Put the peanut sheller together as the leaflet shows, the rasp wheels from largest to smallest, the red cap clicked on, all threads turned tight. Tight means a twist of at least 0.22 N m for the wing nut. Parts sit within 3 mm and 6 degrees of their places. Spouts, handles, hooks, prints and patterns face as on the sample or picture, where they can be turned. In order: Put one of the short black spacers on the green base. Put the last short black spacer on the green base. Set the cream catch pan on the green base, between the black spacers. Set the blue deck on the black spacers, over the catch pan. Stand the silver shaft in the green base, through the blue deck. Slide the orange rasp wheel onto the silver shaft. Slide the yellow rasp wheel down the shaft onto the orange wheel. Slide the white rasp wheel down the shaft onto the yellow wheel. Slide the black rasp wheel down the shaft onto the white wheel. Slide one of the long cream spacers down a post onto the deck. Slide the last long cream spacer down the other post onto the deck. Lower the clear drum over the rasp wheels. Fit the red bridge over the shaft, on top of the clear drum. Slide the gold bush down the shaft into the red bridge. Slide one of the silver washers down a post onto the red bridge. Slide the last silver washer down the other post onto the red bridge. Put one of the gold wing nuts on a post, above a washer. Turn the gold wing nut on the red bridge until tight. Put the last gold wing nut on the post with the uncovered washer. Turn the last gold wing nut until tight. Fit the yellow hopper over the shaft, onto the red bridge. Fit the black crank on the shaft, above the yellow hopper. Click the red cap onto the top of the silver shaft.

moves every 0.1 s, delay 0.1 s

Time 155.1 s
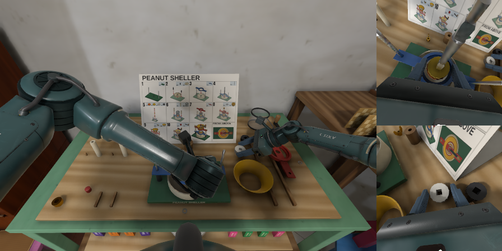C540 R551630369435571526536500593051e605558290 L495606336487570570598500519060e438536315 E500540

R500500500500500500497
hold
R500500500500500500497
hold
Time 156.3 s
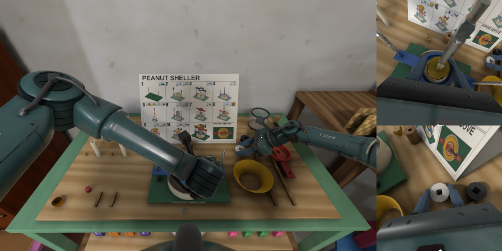C540 R550629369435571526536500593043e606557290 L496605335487570570598500519060e438535314 E500540

R493475495499504498500 L501483484
R485470490497510497500 L498480480
R478467486497514496500e509456498 L484477481499501500500
R475466484497516496500 L470476485498503500500
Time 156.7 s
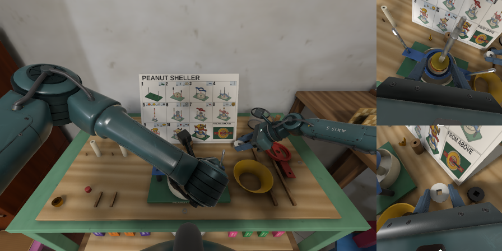C540 R545616365442575532548500588043e610544289 L493597327487571570598500518060e435531314 E500540

R475468485497516497500 L464478496497505501500
R477472486497515497500 L465482505496506501500
R481475488498514498500 L468486511496506501500e451482484
R484477489498512499500e476450505 L472489514496506501500
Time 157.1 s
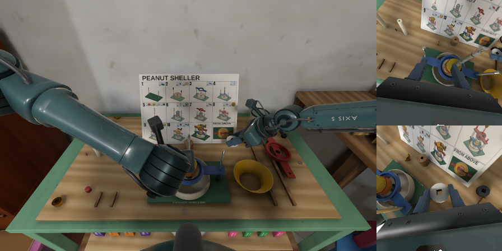C540 R535604359453578542566500575043e604520292 L478589328492574567600502510060e415523309 E500540

R485479488498511499500e484468501 L475490515496506501500
R484479488499512498500e496488498 L475491517496507501500
R479473487500515499500e504504498 L468492521495509501500
R475467485501518499500e505511501 L461496525494510500500
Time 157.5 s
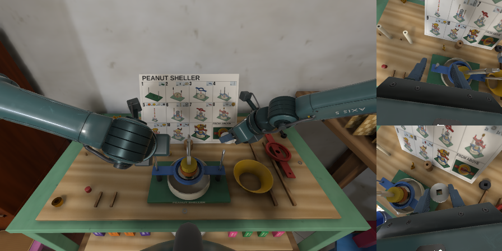C540 R527593354463579548579499562043e601512291 L466585336498578562600504498060e396520299 E500540

R474464484501519500500e497504505 L459503526494511500500
R474464484502519500500 L459511525495511501500
R473466483503519500500 L461519524496510501500
R471468482503518501500 L462525522496509500500
